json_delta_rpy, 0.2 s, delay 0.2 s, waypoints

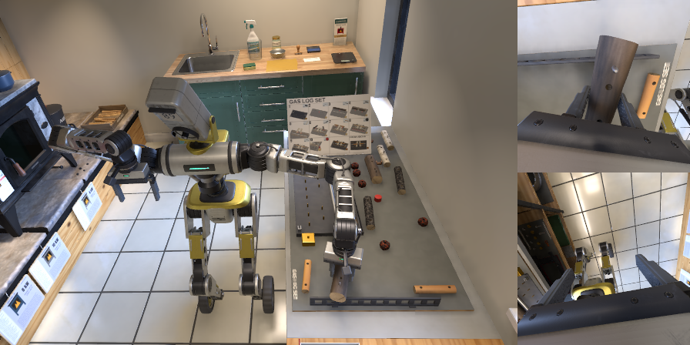R 303 -157 337, 0 0 -100, 0 -100 0, 110. L 435 489 94, 0 1 -100, -29 -96 0, 49. Base. Camera 1131 343 1037, -80 -10 -60, -5 99 -9

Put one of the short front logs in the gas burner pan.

{"right": {"position": {"x": -1.1, "y": -1.2, "z": 0.1}}, "left": {"position": {"x": 3.5, "y": -23.5, "z": 3.3}, "rotation": {"roll": -0.3, "pitch": 0.1, "yaw": 15.7}, "grip": 0.35}, "base": {"forward": -0.4, "left": 0.0, "turn_left": 0.0}}
